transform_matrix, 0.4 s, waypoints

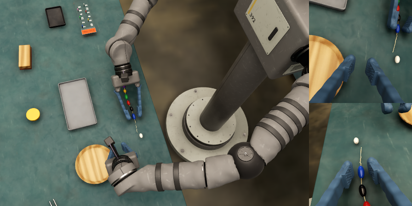R 561 66 19, 2 84 -55, 100 -2 0, 25. L 655 186 51, -11 -57 -82, -99 2 12, 20. Camera 752 478 1203, -22 -34 -92, -94 33 10
right matrix: 0.009 1.000 0.019 0.561 0.545 -0.021 0.838 0.066 0.838 0.003 -0.546 0.019; gripper: 0.025
left matrix: 0.052 -0.993 -0.106 0.655 -0.823 0.018 -0.567 0.186 0.565 0.117 -0.817 0.051; gripper: 0.020

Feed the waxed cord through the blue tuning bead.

right matrix: 0.008 1.000 0.009 0.559 0.651 -0.012 0.759 0.074 0.759 0.000 -0.651 0.023; gripper: 0.026
left matrix: 0.062 -0.990 -0.126 0.672 -0.846 0.015 -0.532 0.193 0.529 0.140 -0.837 0.049
